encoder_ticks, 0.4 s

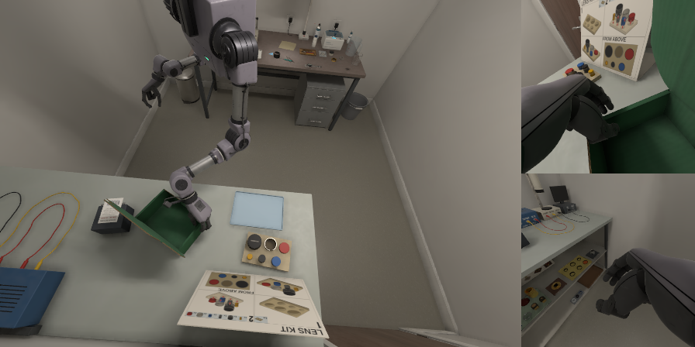R joints -40 18 135 12 -49 52, 305 -268 158, 19 50 -85, 89 -45 -7, 36, tips 15 21 124, 23 72 125, 5 73 125, -11 40 66, -27 38 59. L joints 5 10 82 -30 -87 119, 436 469 82, 28 12 -95, 38 -93 0, 27, tips 15 -26 124, 22 -68 125, 5 -68 125, -12 -42 60, -27 -38 55. Torso joints 739. Base. Camera 408 782 938, -36 -37 -86, -79 60 7
1590,2250,3584,2180,1489,2642,36,15,21,124,23,72,125,5,73,125,-11,40,66,-27,38,59,2104,2164,2984,1702,1058,3401,27,15,-26,124,22,-68,125,5,-68,125,-12,-42,60,-27,-38,55,739,0,0,2048

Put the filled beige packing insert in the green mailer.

1591,2251,3584,2180,1489,2642,36,15,22,124,23,72,125,5,73,125,-12,40,65,-27,38,59,2090,2149,3163,1682,915,3317,60,15,-8,124,24,-85,125,5,-87,125,-12,-41,66,-27,-38,59,739,0,0,2048
